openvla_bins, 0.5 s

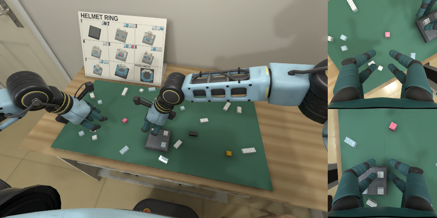R -54 61 566, -38 52 77, 18 -77 61, 27, tips 19 -22 131, 19 22 131, -19 22 131, -19 -22 131. L -235 33 527, 25 33 91, 74 54 -40, 27, tips 19 22 131, 19 -21 131, -19 -21 131, -19 21 131. Base. Head 10 53. Camera 1353, 0 -59 -80

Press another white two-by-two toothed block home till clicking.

130 125 139 132 129 128 62 128 128 128 128 128 128 128 128 128 128 128 128 128 128 128 128 128 128 62 128 128 128 128 128 128 128 128 128 128 128 128 128 128 128 128 128
